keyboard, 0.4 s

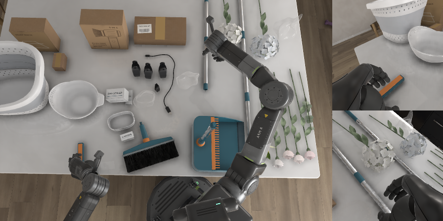R 211 1142 612, -40 91 11, 89 35 29, 34, tips 15 22 125, 21 71 126, 4 71 125, -12 72 122, -27 74 110. L -316 1155 128, 7 93 37, 97 2 -24, 55, tips 15 -12 124, 21 -82 125, 4 -82 125, -12 -83 122, -27 -84 109. Camera 2171, 1 96 28, 100 -1 0

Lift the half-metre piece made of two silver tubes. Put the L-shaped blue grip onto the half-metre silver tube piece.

R> d1 f19 w26 k3 e11 l11 x1 L> a30 f12 s19 k5 q14 l1
